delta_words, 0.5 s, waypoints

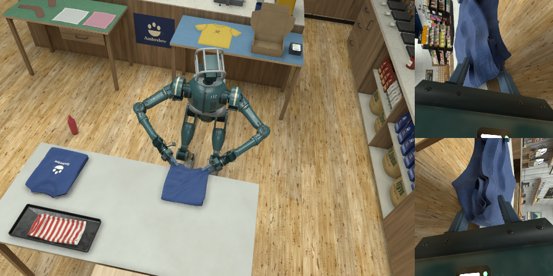R -88 1811 1320, 64 37 -67, 26 -93 -27, 55. L 115 1812 1282, -84 37 -39, 33 93 16, 55. Base. Camera 2618, 5 75 66, 100 -7 0

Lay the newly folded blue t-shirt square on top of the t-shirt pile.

R up 1 away 4 tipaway 0 close 15 L right 1 up 1 away 3 tipaway 0 close 15 B500500500
